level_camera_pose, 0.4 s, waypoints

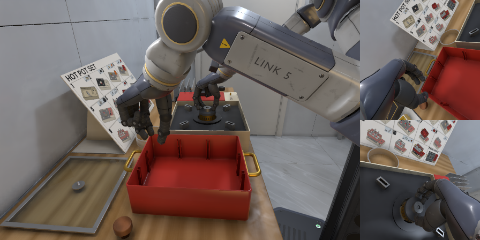R 81 292 703, 1 100 0, -74 0 68, 31, tips 8 25 122, 28 76 126, 7 67 124, -10 43 56, -22 42 51. L -62 207 371, 0 100 0, 75 0 -66, 24, tips 15 -27 124, 24 -66 125, 7 -66 125, -10 -40 66, -21 -39 60. Base. Camera 399, -2 43 90, 100 5 0
R520573426501600500426500568031t500500500i500500500m500500500r500500500l500500500 L484552343500600500575500434024t500500500i500500500m500500500r500500500l500500500 B500500500

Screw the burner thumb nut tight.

R520573426501600501401501490033t508497502i496494500m500504502r500497510l501497508 Li500501500
